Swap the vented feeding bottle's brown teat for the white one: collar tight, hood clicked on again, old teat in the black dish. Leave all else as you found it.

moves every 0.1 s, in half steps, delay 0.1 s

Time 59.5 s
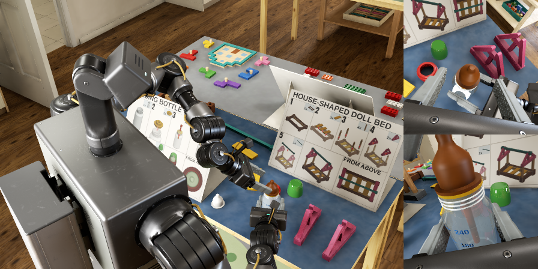C538 R537782519523519595597500477059e501761396 L532759513576565511515500401072e456686569

L524528508
hold
L502510501
hold
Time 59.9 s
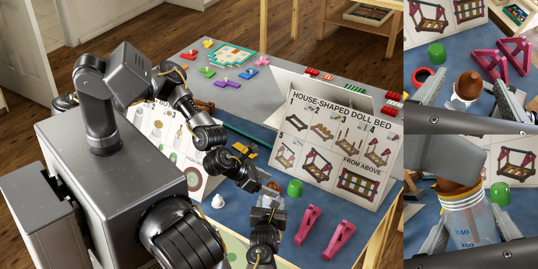C538 R537782519523519595597500477059e501761396 L537763514577563511515500401072e455692568

hold
hold
hold
L500510503
hold
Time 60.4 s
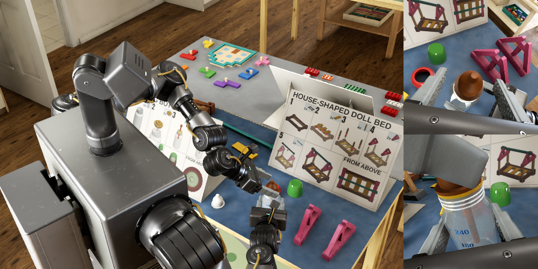C538 R537782519523519595597500477059e501761396 L537763514577563511515500401072e455693568

hold
hold
L498506503500500500460
L498506503500500500460
L498506503500500500460
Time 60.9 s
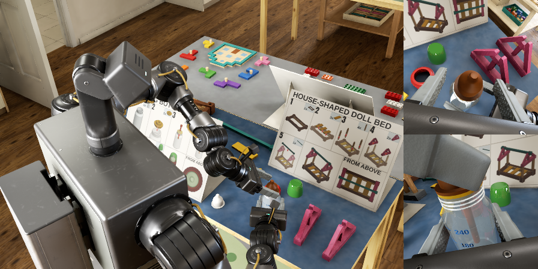C538 R537782519523519595597500477059e501761396 L537764514577563511515500401071e455693568

L499506504500500500472
hold
hold
hold
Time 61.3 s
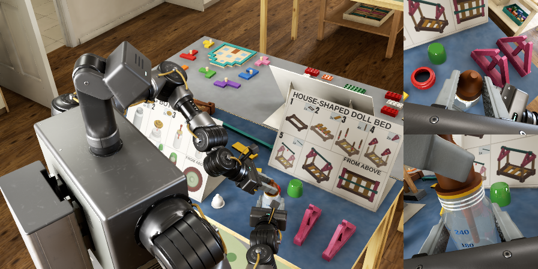C538 R537782519523519595597500477059e501761396 L537764514577563512515500401034e455693568

L498506503500500500492
hold
hold
hold
L502504501497502510500
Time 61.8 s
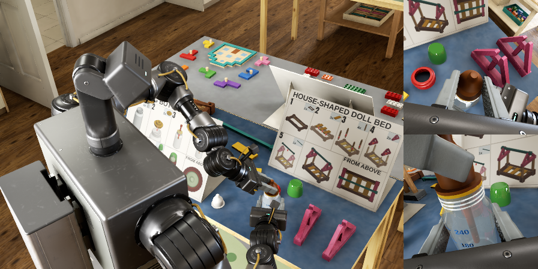C538 R537782519523519595597500477059e501761396 L537764514577563512515500401034e455693568

L503500502496502522500
L506498502495500531500
L505498506496500536500
L505500506496498539500
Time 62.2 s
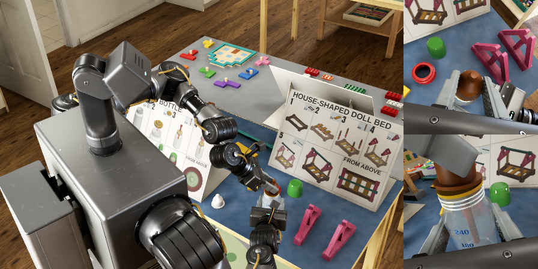C538 R537782519523519595597500477059e501761396 L538763514567574509514500401034e458692566

L502500507496498536500
L500498503497498525500
L498498503497500510500
L498494503500500493500
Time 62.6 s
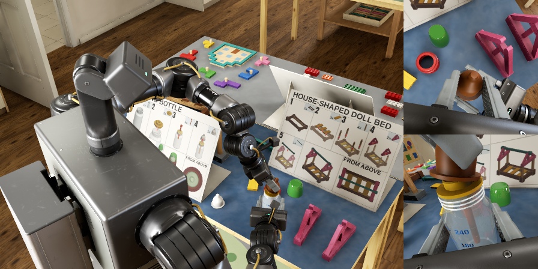C538 R537782519523519595597500477059e501761396 L538762514550586508515500401034e466686561

L496488505504500478500
L496478502504500468500
L496472502504502464500
L496472502505502462500
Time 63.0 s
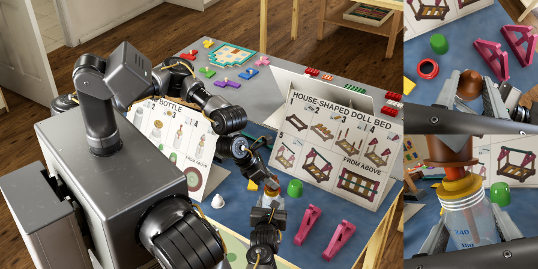C538 R537782519523519595597500477059e501761396 L538758514562578509515500401034e462687564

L495478504504500464500
L495488506502500477500
L498498506501500488500
hold
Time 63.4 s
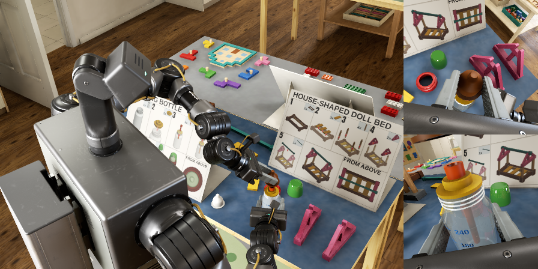C538 R537782519523519595597500477059e501761396 L537753514576563511515500401034e454691569

L500508503
hold
L498500516499498502500
L498488536499492502500
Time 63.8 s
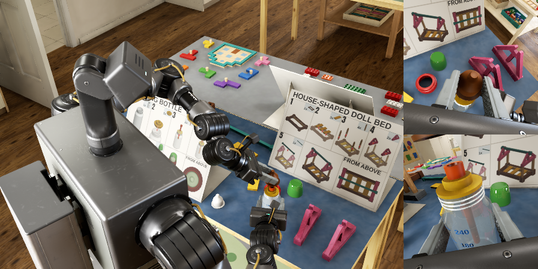C538 R537782519523519595597500477059e501761396 L537753514577563512515500401034e454691569

L500470564500484500500
L500456589500478500500e518456499
L498446605500476500500e513444502
L493444611500474500500e510442503
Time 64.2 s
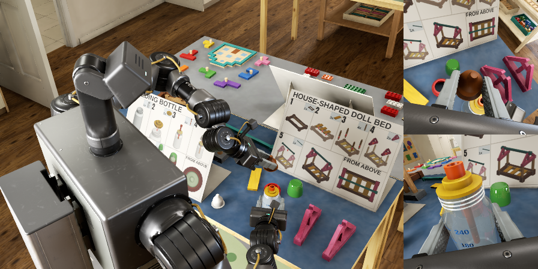C538 R537782519523519595597500477059e501761396 L537745527575563520526500403034e451686572

L486446611500474500500e506442502
L480446612500474500500
L474446610500474500500
L468450608500476500500
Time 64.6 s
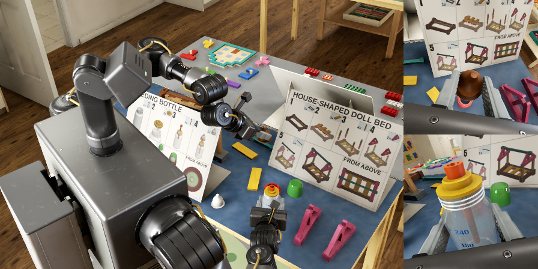C538 R537782519523519595597500477059e501761396 L533733548571563533542500409034e445676577

L464450607500476500500
L458454608499476502500
L452462606499478502500
L447470607500478500500
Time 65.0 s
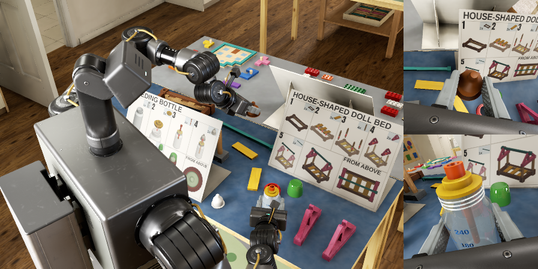C538 R537782519523519595597500477059e501761396 L526722568564563544557500418034e434668582

L439482607500478500500e469474509
L433492605500478500500e469476509
L429500604500478500500e464482508
L425504599500478500500
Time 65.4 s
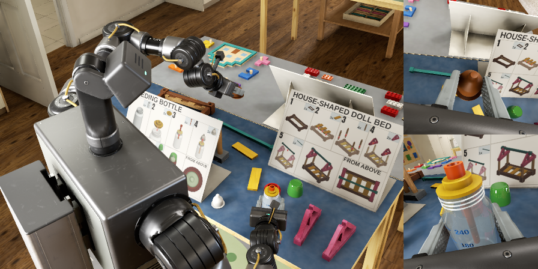C538 R537782519523519595597500477059e501761396 L513718589557563553569500427034e420665586

L422504597500480500500
L416504595499480502500
L414506591499480502500
L409506587500480500500
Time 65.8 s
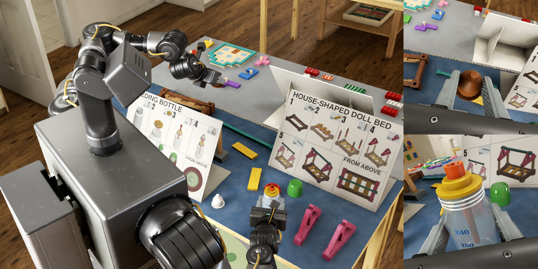C538 R537782519523519595597500477059e501761396 L497717607548563561578500438034e404666588

L407506583500480500500
L407506580500480500500
L403506578500480500500e455490494
L401506574498480499500e451492492
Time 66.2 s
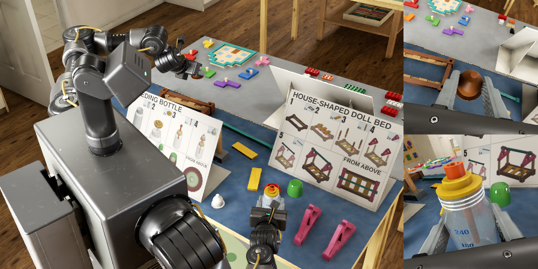C538 R537782519523519595597500477059e501761396 L478717623539563567586500449034e388667588

L397504571498480499500e448492487
L397506566499482502500
L394508564499480502500
L398506559499480502500
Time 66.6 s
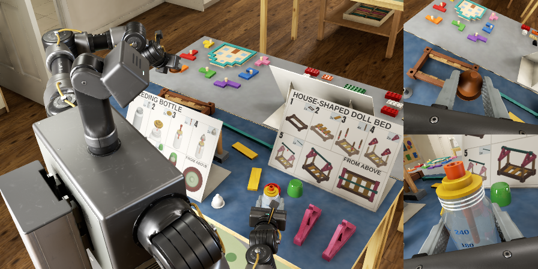C538 R537782519523519595597499477059e501761395 L457717636530563572592500461034e374668585

L396508555500480500500
L396512551500480500500
L398520545500480500500
L402530540500482503500
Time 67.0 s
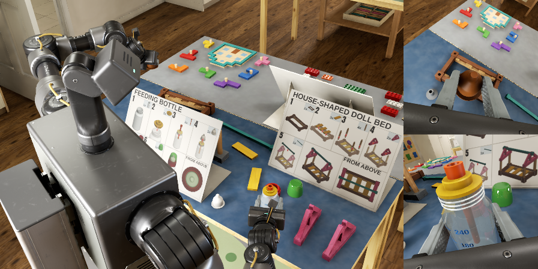C538 R536782519523519595597499477059e502761395 L433718647520563575597499475034e362669581

L406540533500482503500
L406548530500482503500
L402558530500480500500
L397568529501480498500
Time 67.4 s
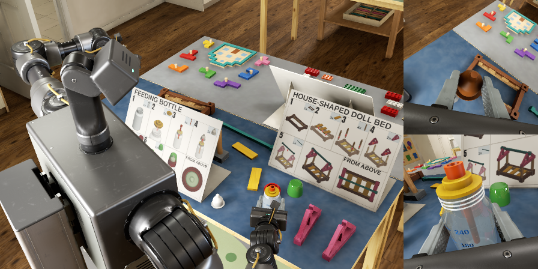C538 R538782519523519595597500477059e503760395 L414726653509563577599501487034e353670576

L400574526501482498500
L403578521500484500500
L411580517500484500500
L419582513500484500500
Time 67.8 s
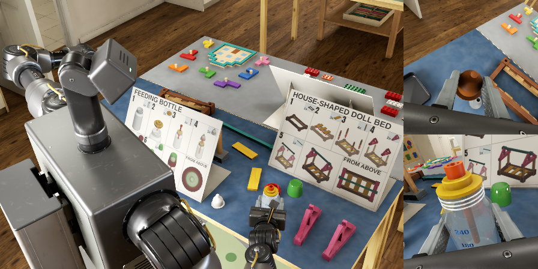C538 R537782519523519595597499477059e503760395 L393740657500563578600500500034e347671572

L419584510500484500500
L417588509500484500500
L415590508500482500500
L416590506499482502500
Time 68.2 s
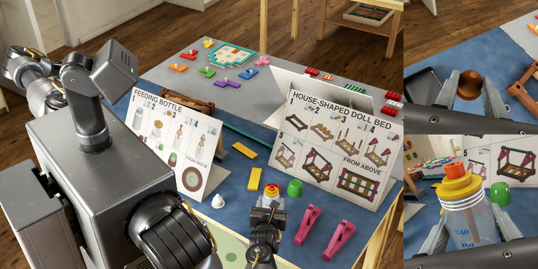C538 R537782519523519595597500477059e503760395 L377757659491563578599500511034e347673572

L419588503499482502500
L422586502500484500500
L430576501500486500500
L447560501500488500500
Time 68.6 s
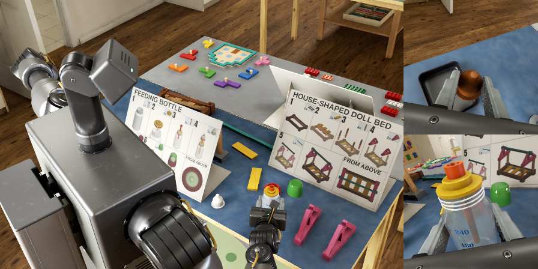C538 R537782519523519595597500477059e503760395 L360774659482563576597500523034e353678575

L468540499
L488520499
hold
L502502501
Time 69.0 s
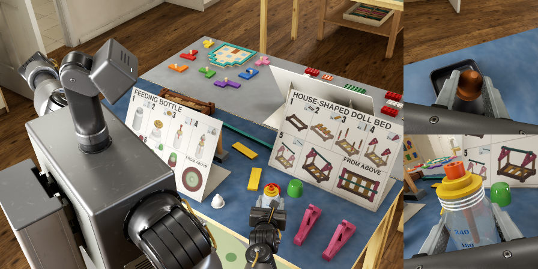C538 R537782519523519595597500477059e503760395 L354780659479563575596500527034e357682577

hold
L500506503
L500524503
L498546503499498502500
L499562504
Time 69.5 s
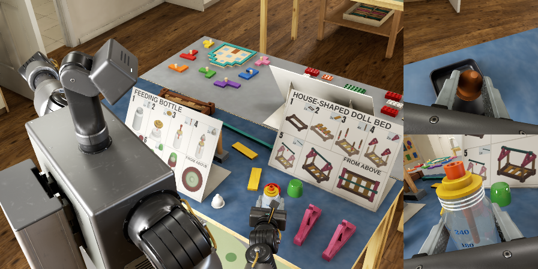C538 R537782519523519595597500477059e503760395 L354781659479563575596500527034e358683577

L500564503
L502554501
L500538500
L500520500
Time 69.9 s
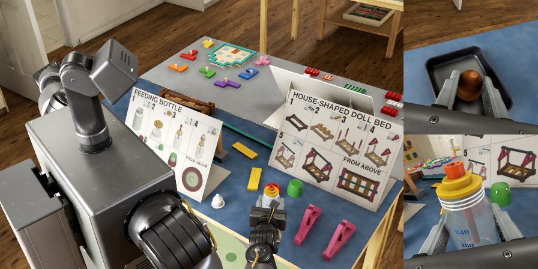C538 R537782519523519595597500477059e503760395 L354793659478563575596500528034e366693579

hold
hold
hold
L502506504498500499514
hold
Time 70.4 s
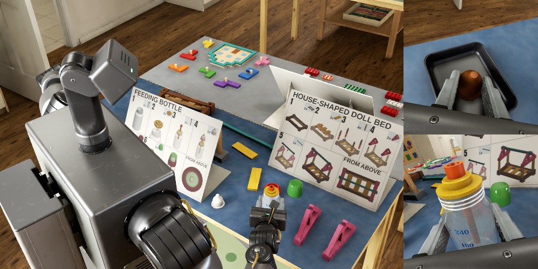C538 R537782519523519595597500477059e503760395 L353795659478563575596500528034e367695579

hold
hold
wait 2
L502504501
hold
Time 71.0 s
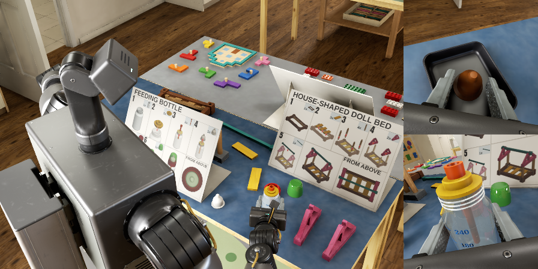C538 R537782519523519595597500477059e503760395 L354795659478563574596500528048e367695579

L500504503
L500500503e494482501
L500478503
L503452502
L504420501
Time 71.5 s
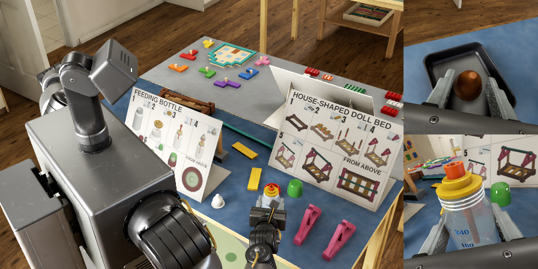C538 R537782519523519595597500477059e503760395 L354793659478563574596500528048e368693580

L517400497500502500500
L536394494499504502500
L559400491497508500500
L573406489496508499500
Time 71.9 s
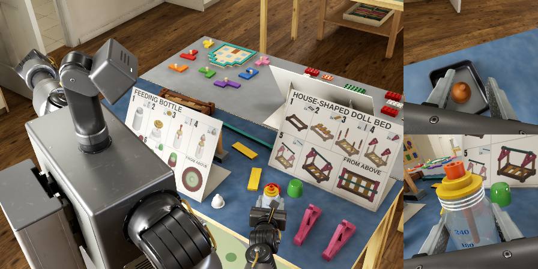C538 R537782519523519595597500477059e503760395 L357775658479563574596500527048e354678576

L575408488496508499500
L577408487496508499500
L579410483496508502500
L580414482496506502500
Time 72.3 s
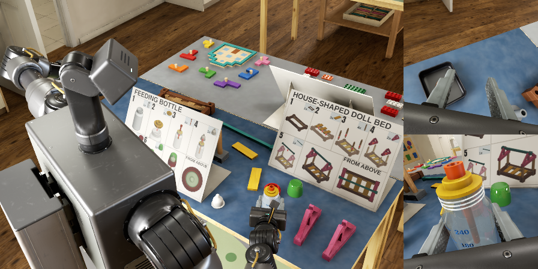C538 R537782519523519595597500477059e503760395 L371755655483565574598501522048e346672571

L581416480497506500500
L582420476496506499500
L586422471496506499500
L591426467494506501500
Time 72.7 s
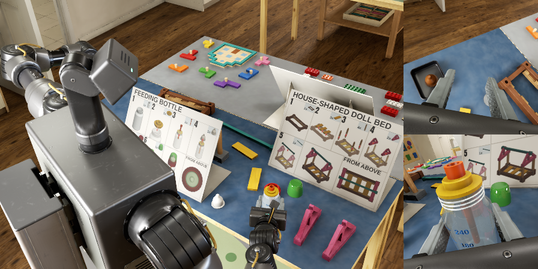C538 R537782519523519595597500477059e503760395 L387738650487567573599501517048e346670572

L588436468496506502500
L564458477
L538482488
L519496494497500500500
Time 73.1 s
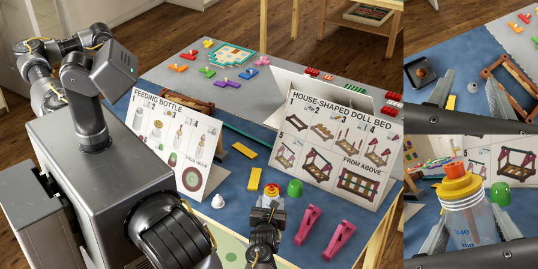C538 R537782519523519595597500477059e503760395 L403724643490569572599502513048e355670577

L518500496
Re491504489 L521500495498502499500e494486495
L521498495e494480498
Re491502489 L516494495e491474496
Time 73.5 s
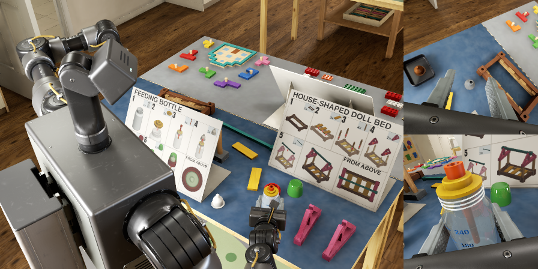C538 R537782519523519595597500477059e503760395 L406723642490569571599502512048e359669579

Re492504487 L518496493499502502500e494476495
L516498495e496480495
L514496495e495482496
L512496497e492486494
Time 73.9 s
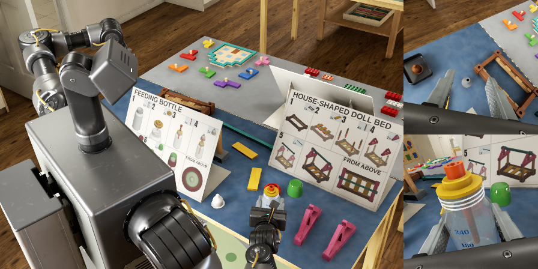C538 R537782519523519595597500477059e502760395 L410721640491569571599502511048e361663580

L514498495e488494493
L515496496e489500495
L532494486497502500500e507480500
L564488467496506499500e538448505
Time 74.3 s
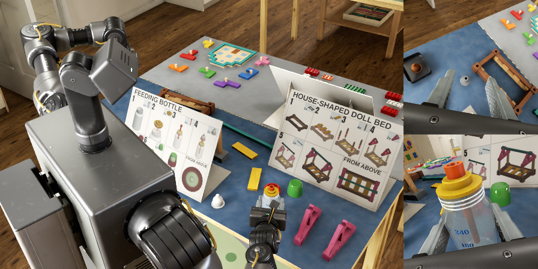C538 R537782519523519595597500477059e503760395 L412720639491570571599502511048e364658580

L594484450496508499500e566426508
L606486436496508499500e590422506
L605492431494506501500e598430502
L598496430494506501500e597440496
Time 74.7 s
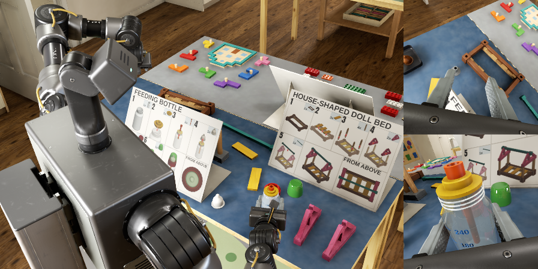C538 R537782519523519595597500477059e502760395 L428717629494571570600502506048e380645583

L593500430494508501500e596450491
L591504426496508499500e600444481
L588506423496508499500e608440470
L583504420494508501500e609444463
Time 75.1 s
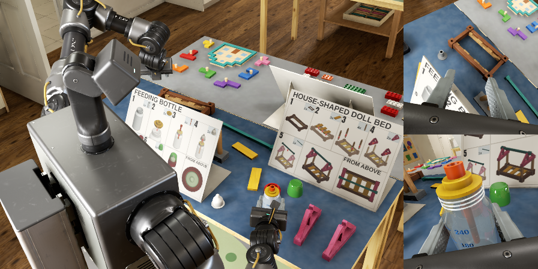C538 R537782519523519595597500477059e502760395 L447716614497573568600502501048e403634581

L581504416493508500500e609446453
L578504413493508500500e614444439
L571504413494508498500e611450433
L566504410494508498500e608460430
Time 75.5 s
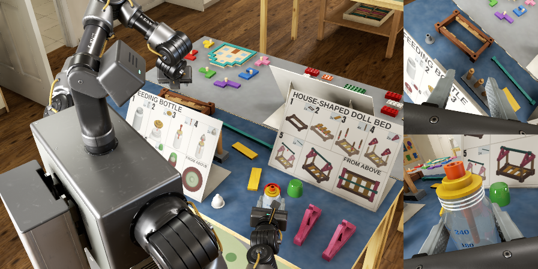C538 R538782519523519595597500477059e502761395 L465715596501575566600503496048e425624574

L560506408493508500500e609462419
L556508407493508500500e615458400
L552516404493508500500e615468396
L550524398493510500500e611486398
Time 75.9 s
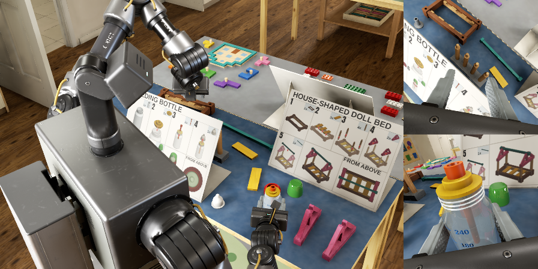C538 R538782519523519595597500477059e501761395 L478716576504577564600502490048e442618562

L548540397493510500500e610506404
L540558401494510501500
L529574412494510501500
L519590427494508501500
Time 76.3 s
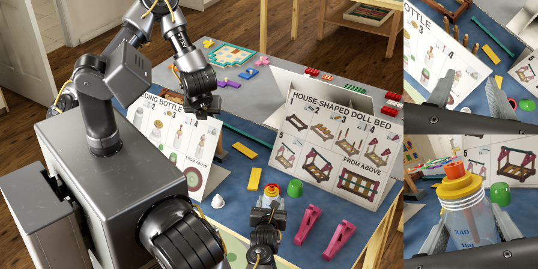C538 R537782519523519595597500477059e501761396 L488722555508579560599502484048e461620548

L512602437494508498500
L510608443496508499500
L506610445496508499500e581592423
L503610448496506499500
